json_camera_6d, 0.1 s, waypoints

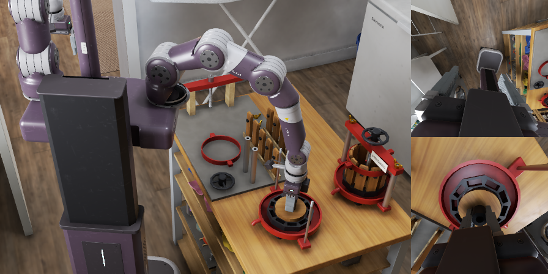R 276 216 1818, 0 77 64, -34 60 -72, 29. L -503 -303 1952, -1 77 64, 100 6 -6, 94. Base. Camera 1408, 1 -77 -64
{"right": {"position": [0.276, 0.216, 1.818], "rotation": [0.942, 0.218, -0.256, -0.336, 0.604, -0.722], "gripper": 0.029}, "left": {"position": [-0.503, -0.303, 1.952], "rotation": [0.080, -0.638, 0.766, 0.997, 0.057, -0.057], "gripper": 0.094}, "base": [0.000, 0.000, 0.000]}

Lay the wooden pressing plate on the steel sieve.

{"right": {"position": [0.277, 0.223, 1.824], "rotation": [0.944, 0.210, -0.254, -0.329, 0.604, -0.726], "gripper": 0.019}, "left": {"position": [-0.503, -0.303, 1.952], "rotation": [0.080, -0.638, 0.766, 0.997, 0.056, -0.057], "gripper": 0.094}, "base": [0.000, 0.000, 0.000]}
